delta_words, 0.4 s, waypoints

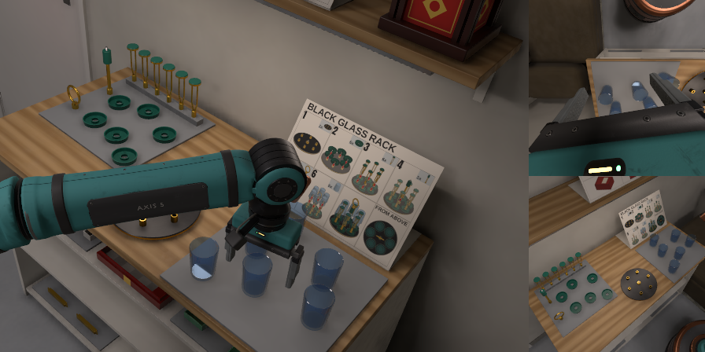R 76 764 675, 0 100 0, -90 0 43, 110. Base. Camera 1064, 7 63 77, 99 -11 0

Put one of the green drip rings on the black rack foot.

R left 1 away 1 tipaway 0 B524550500
